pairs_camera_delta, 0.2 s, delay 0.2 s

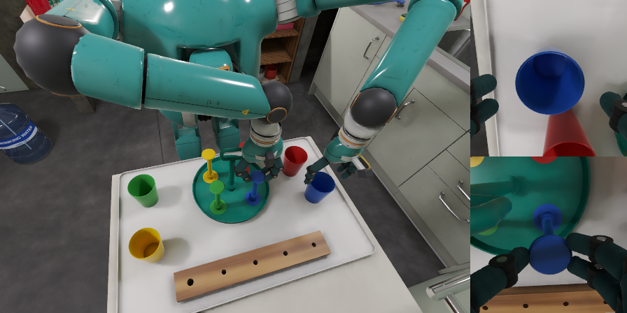R 56 48 578, -2 60 80, 96 -21 18, 30, tips 0 -24 145, 12 23 146, -12 23 147. L 244 51 611, -5 60 80, -96 20 -20, 88, tips 0 53 145, 12 -52 147, -12 -52 147. Base. Camera 628, 4 -60 -80

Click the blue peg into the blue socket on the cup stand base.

R: position x=+1 y=-5 z=-6 rotation rx=+0.0 ry=+0.0 rz=+0.1 grip=+6 thumb thumb_x=+0 thumb_y=-3 thumb_z=+0 index index_x=+0 index_y=+3 index_z=+0 middle middle_x=+0 middle_y=+3 middle_z=+0 | L: position x=+1 y=+0 z=-1 grip=+1 thumb thumb_x=+0 thumb_y=+0 thumb_z=+0 index index_x=+0 index_y=+0 index_z=+0 middle middle_x=+0 middle_y=+0 middle_z=+0 | base forward=+0 left=+0 turn_left=+0.0
